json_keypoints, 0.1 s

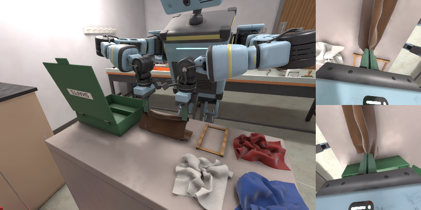R 435 -128 101, 2 0 -100, 100 0 2, 2. L 435 65 101, 2 0 -100, -100 1 -2, 2. Base. Camera 946 226 420, -78 -44 -44, -47 88 -5
{"right": {"points": [432.8, -128.2, 220.6, 423.5, -127.8, 100.5, 445.8, -127.8, 100.8]}, "left": {"points": [433.1, 65.2, 220.9, 423.9, 64.8, 100.7, 446.3, 64.6, 101.1]}, "base": [0.0, 0.0, 0.000]}

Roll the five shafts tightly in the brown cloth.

{"right": {"points": [413.4, -128.0, 215.0, 406.1, -127.6, 94.6, 430.3, -127.7, 95.6]}, "left": {"points": [414.6, 64.8, 215.2, 407.1, 65.2, 94.8, 431.7, 65.0, 95.8]}}
